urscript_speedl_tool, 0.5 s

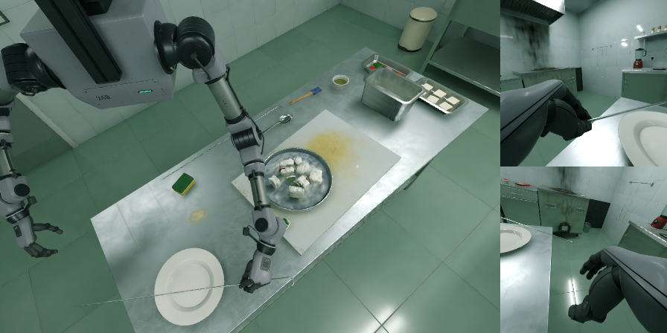R -831 886 297, 37 93 3, 8 0 -100, 59, tips 15 10 124, 24 84 126, 5 84 125, -14 84 122, -36 84 110. L -127 945 145, -57 74 -34, -10 35 93, 0, tips 15 -40 124, 21 -50 126, 5 -47 124, -12 -43 56, -28 -41 51. Base. Camera 1061, -9 83 55, 99 11 0

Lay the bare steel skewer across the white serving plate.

speedl(in_tool([0.000, 0.000, 0.000, 0.00, 0.00, 0.00]), a=5) # right
rq_move(98) # right
set_thumb([0.000, 0.000, 0.000]) # right
set_index([0.000, 0.000, 0.000]) # right
set_middle([0.000, 0.000, 0.000]) # right
set_ring([0.000, 0.000, 0.000]) # right
set_little([0.000, 0.000, 0.000]) # right
speedl(in_tool([-0.030, 0.116, 0.105, 0.00, 0.01, -0.02]), a=5) # left
rq_move(255) # left
set_thumb([0.000, 0.000, 0.000]) # left
set_index([0.000, -0.003, 0.002]) # left
set_middle([0.000, 0.000, 0.000]) # left
set_ring([0.000, 0.000, 0.000]) # left
set_little([0.000, 0.000, 0.000]) # left
set_base([0.000, 0.000, 0.000])
